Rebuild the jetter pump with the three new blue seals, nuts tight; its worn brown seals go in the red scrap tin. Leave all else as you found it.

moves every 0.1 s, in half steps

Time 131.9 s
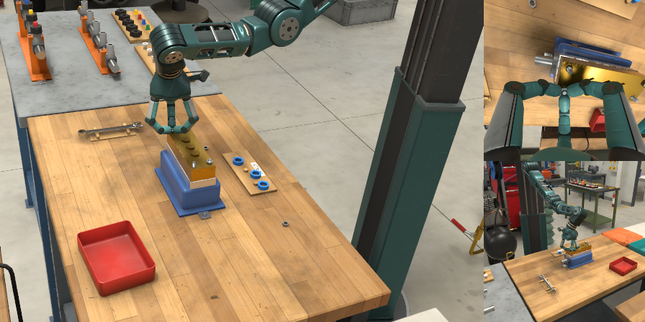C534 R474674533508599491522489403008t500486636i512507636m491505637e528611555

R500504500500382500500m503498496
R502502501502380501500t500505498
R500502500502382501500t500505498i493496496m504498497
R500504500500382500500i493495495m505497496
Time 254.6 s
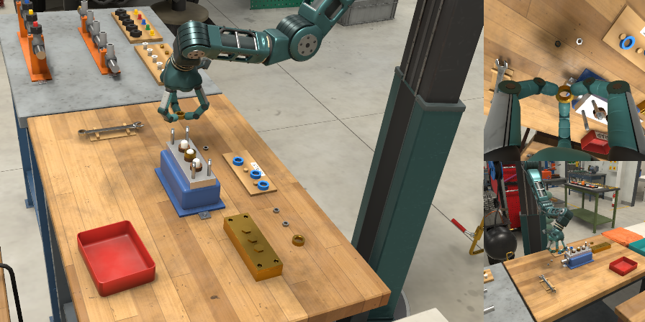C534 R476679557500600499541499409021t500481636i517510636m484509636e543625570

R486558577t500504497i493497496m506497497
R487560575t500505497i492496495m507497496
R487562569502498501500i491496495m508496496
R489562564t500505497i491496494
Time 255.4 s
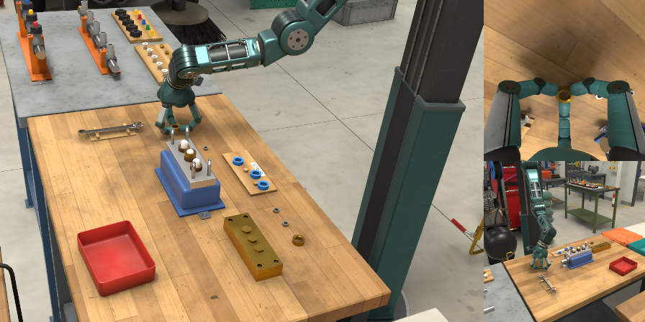C534 R471703581500600500542500409021t500481635i516509635m484509636e540625580

R500514500t500504498i492497496m507497496
R501504498500500500500t500503499i494498497m505498497
R501500498i494498497m505498497
Ri494498497m505498497
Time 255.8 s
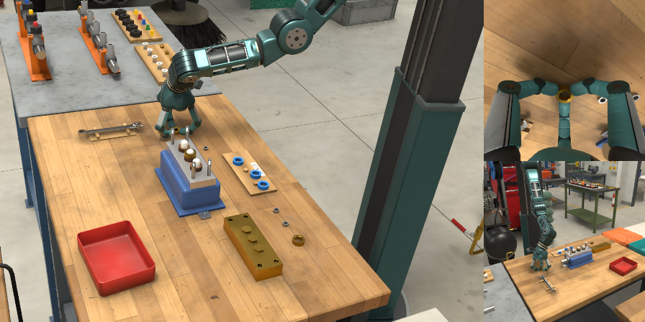C534 R471704581499600500542500409021t500481636i516509636m484509636e539625580

Ri495498498m504498498
Rt500501499i498499499m502499499
Rt500499500i501500500m499500500
Rt500498500
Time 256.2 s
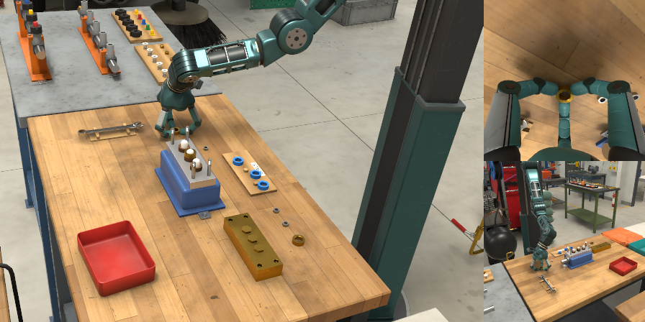C534 R471704581499600500542500409023t500480636i517510636m483510636e539625580

Rt500498500i502501500m498501500
Rt500498500i502501500m498501500
Rt500497500i504502500m496502500
Rt500497500
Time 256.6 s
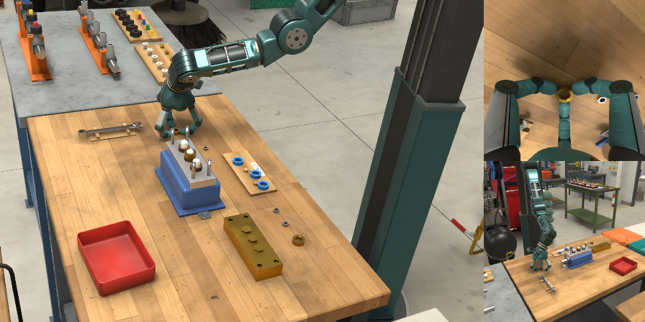C534 R471704581499600500542500409028t500477636i519511636m481511636e540625580

Ri503502500m498501500
hold
R500498500i501500500
R500480500
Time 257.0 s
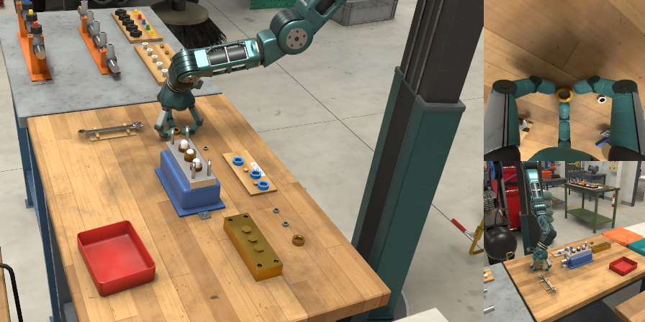C534 R471704581499600500542500409033t500475636i522513636m479512636e540625580

R500458497
R503434484500496500500m499501500
R508420468500492500500i500500501
R512420448500488500500t500500501m499501501
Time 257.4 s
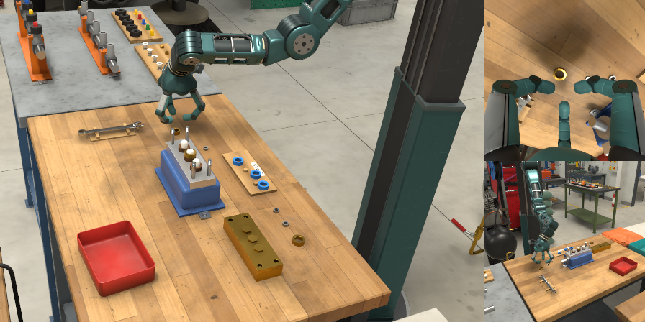C534 R472689576499600500545500411033t500475636i522513636m479512636e544628579

R516426430500484500500
R519436417501480498500
R521444411500478497500
R519452407498478499500
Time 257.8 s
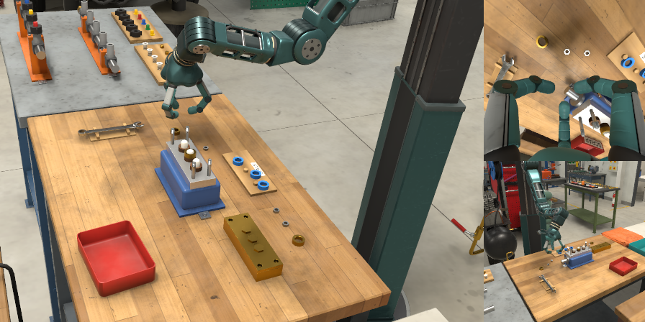C534 R477675558499600500558500419034t500475637i522513636m478513637e546628572

R521458406500476500500
R522464401500476500500
R523470400498476499500
R523482400498476499500
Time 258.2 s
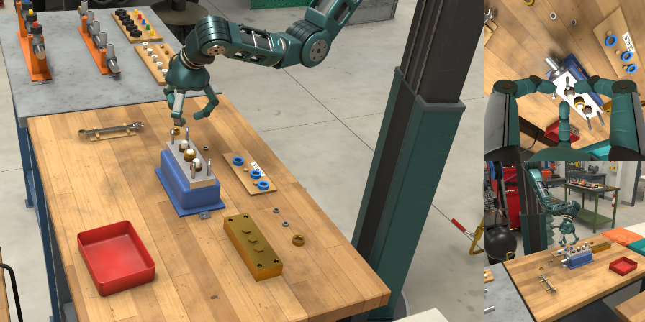C534 R482668536499600500572500431034t500475637i522513636m478513637e547625563

R522492401498476499500
R517508416500480500500
R514522436500484500500
R508534465
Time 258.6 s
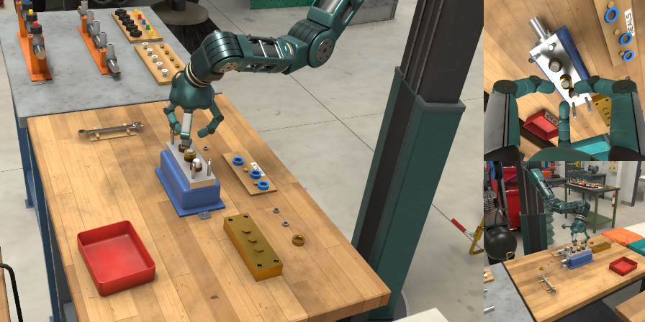C534 R485671520500600500581501442034t500475637i522513636m478513637e548621554

R503538487497496500500
R501524498
hold
hold
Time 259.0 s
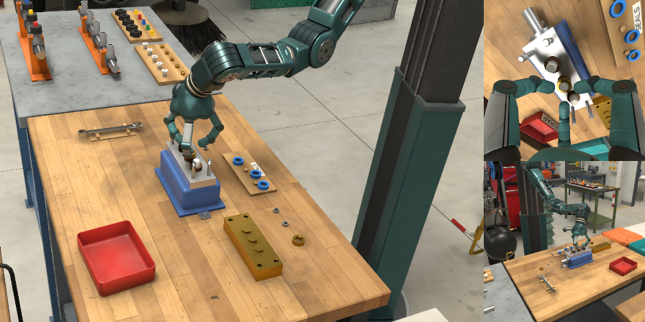C534 R485675519499600499582500442034t500475637i522513636m478513637e549621554

R499506502
R499512502
R499518502
R500522503
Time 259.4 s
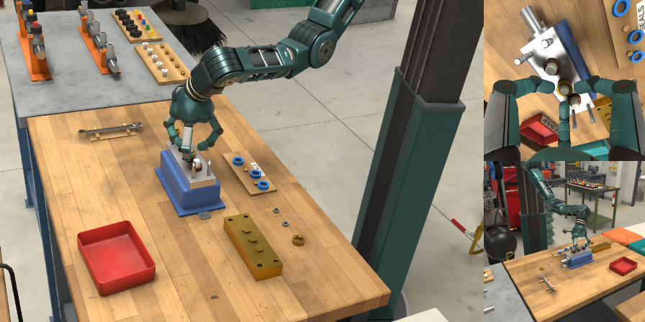C534 R485678519500600499582500442034t500475637i522513636m478513637e549622554

R500520503
R500514500
R500508500
hold
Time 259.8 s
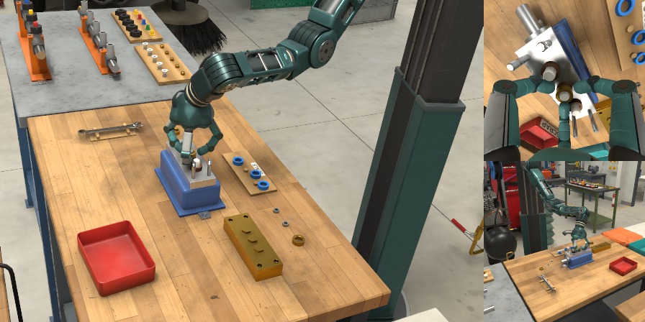C534 R485681519499600499582500442034t500475637i522513636m478513637e549622554

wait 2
Rt500505500i496497500m505497500
hold
Rt500505500i496497500m505497500
Rt500503500i496497500m505497500
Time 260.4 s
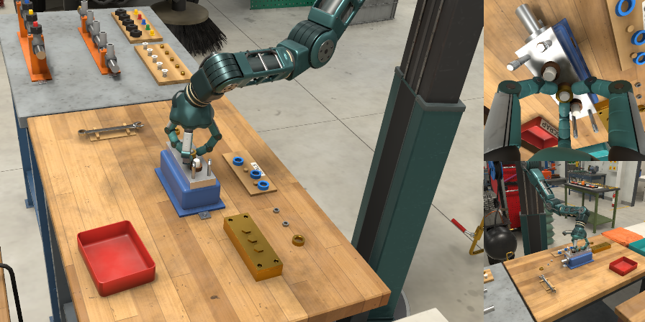C534 R485681519499600499582500442025t500479637i519511637m482510637e549622554

Rt500501500i499500500m501500500
Rt500501498i497498497m504498497
Rt500503496i493496495m507496494
Rt500506495i490494493m510494492
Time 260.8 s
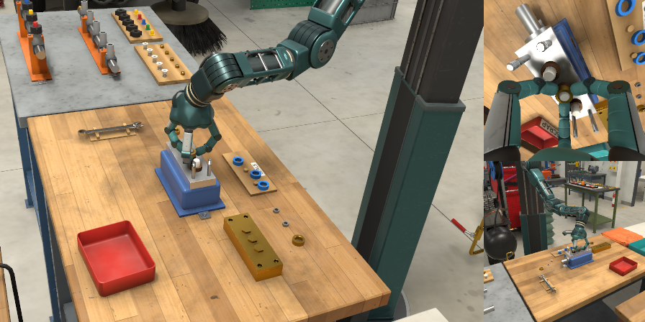C534 R485681519499600499582500442022t500481635i517510636m484509636e549622554

R500496500t500505497i491495495m509495494
R500490500
R500482500
R500474500
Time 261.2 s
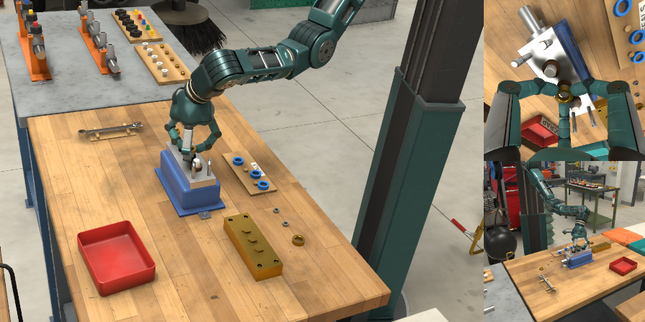C534 R485678519499600499582500442021t500481635i516509635m484509636e549622554

R500474500
R500480500
R500488500
hold
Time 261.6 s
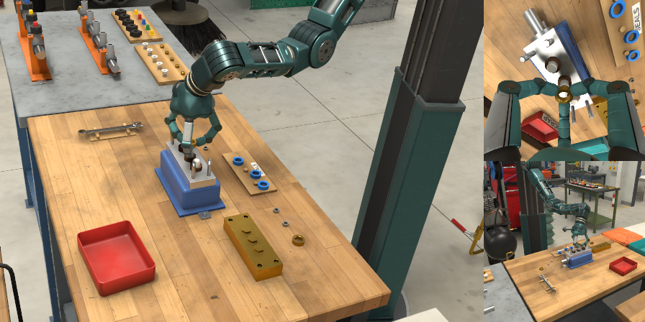C534 R485674519499600499582500442021t500481635i516509635m484509636e549622554

hold
hold
R501482506
R504466514
R510468535
